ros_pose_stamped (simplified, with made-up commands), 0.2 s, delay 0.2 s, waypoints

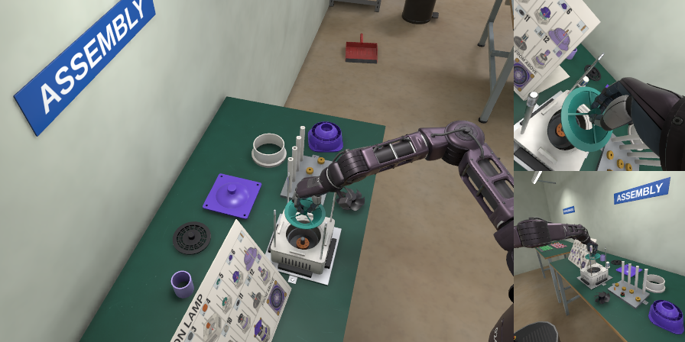R 567 -275 199, 3 2 -100, 99 11 4, 7, tips 12 29 104, 20 49 104, 5 48 105, -9 36 47, -18 35 43. Base. Camera 452 411 1124, 23 -63 -74, -95 -30 -3
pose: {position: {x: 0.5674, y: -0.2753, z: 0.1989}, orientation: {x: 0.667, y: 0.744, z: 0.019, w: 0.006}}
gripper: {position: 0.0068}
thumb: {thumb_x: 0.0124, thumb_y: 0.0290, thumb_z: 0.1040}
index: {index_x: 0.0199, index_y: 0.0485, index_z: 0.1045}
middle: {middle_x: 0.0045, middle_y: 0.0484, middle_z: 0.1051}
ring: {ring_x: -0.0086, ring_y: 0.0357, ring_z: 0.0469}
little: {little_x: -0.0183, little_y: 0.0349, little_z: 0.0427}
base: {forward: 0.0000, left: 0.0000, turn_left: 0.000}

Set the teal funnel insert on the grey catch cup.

pose: {position: {x: 0.5670, y: -0.2752, z: 0.1226}, orientation: {x: 0.667, y: 0.745, z: 0.020, w: 0.007}}
gripper: {position: 0.0000}
thumb: {thumb_x: 0.0131, thumb_y: 0.0369, thumb_z: 0.1014}
index: {index_x: 0.0188, index_y: 0.0458, index_z: 0.1040}
middle: {middle_x: 0.0045, middle_y: 0.0441, middle_z: 0.1034}
ring: {ring_x: -0.0080, ring_y: 0.0342, ring_z: 0.0484}
little: {little_x: -0.0178, little_y: 0.0339, little_z: 0.0435}
base: {forward: 0.0000, left: 0.0006, turn_left: 0.000}
